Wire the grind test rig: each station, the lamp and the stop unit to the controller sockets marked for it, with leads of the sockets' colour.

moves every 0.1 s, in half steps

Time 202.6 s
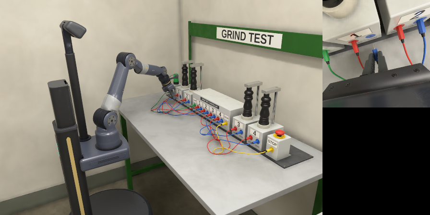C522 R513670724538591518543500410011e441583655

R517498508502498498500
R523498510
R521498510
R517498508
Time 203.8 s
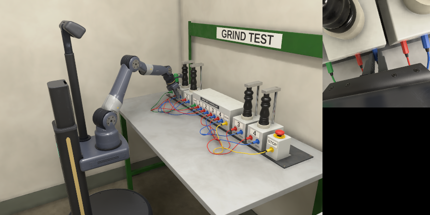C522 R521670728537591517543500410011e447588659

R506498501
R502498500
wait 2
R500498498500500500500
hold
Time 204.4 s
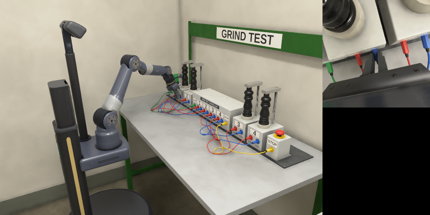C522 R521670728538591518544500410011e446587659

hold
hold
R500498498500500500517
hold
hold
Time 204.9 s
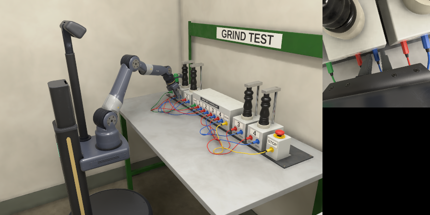C522 R521670728538591518544500410028e446587659

hold
R498498498
R490482495502500498500
R481462490502500498540
R462438478500500498540
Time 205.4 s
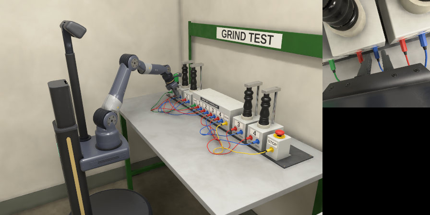C522 R519666727539590519544500410030e444585657

R439426468500500500540
R420424460500500500540
R410434455
R408442453
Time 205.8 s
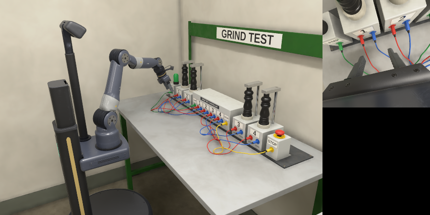C522 R504652720539590519544500410066e431575645

R410444453
R427456463
R450470473
R473484485
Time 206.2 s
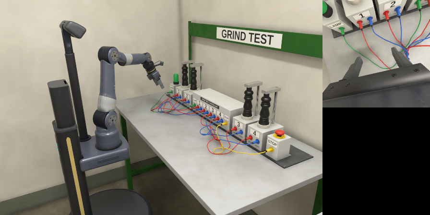C522 R488642712539590519544500410079e420569633

R490494495
hold
hold
hold
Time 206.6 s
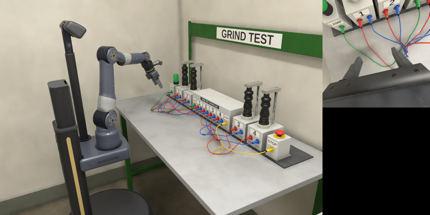C522 R487641712539590519544500410079e419569632

hold
hold
hold
hold
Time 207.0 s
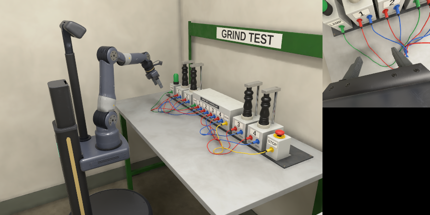C522 R487641712539590519544500410079e419569632

hold
hold
hold
hold
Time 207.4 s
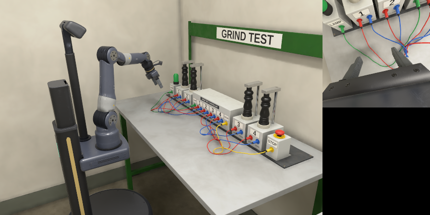C522 R487641712539590519544500410079e419569632

done
